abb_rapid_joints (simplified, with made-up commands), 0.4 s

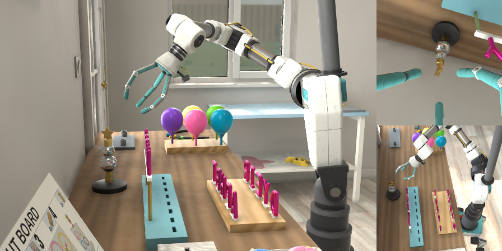R joints 132 38 -102 104 -93 68 160, 641 -37 290, 62 18 -77, -6 98 18, 70, tips 0 -41 200, 36 21 200, -36 20 199. Torso joints 250. Base. Camera 283 1389 493, 13 -97 -19, -99 -13 0
MoveAbsJ [131.9,38.4,-101.8,104.4,-93.0,67.6,159.6], v10, fine, tool0;
g_MoveTo 69.5;
Set_thumb [0.0,-41.3,199.5];
Set_index [35.7,20.6,199.8];
Set_middle [-35.6,20.4,199.5];
Set_torso [249.7];
Set_base [0.0,0.0,0.0];

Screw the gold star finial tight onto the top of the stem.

Stop;
